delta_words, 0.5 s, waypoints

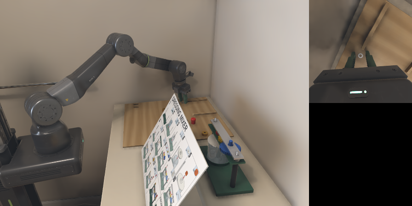R 147 610 1246, 16 98 12, 62 0 -78, 31. Base. Camera 632, -2 44 90, 100 5 0

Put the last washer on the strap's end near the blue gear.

R down 3 close 18 B500500500
